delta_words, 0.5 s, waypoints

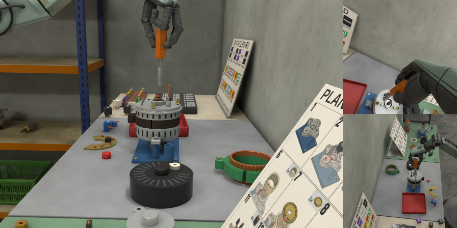R -27 27 893, 0 100 0, 96 0 -27, 19, tips 17 37 148, 31 75 150, 8 75 150, -14 52 67. Base. Camera 323, 0 25 97, 100 -2 0

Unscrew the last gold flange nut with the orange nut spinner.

R left 10 down 20 away 9 cw 21 close 15t504523493i498488496m499489496r500500500
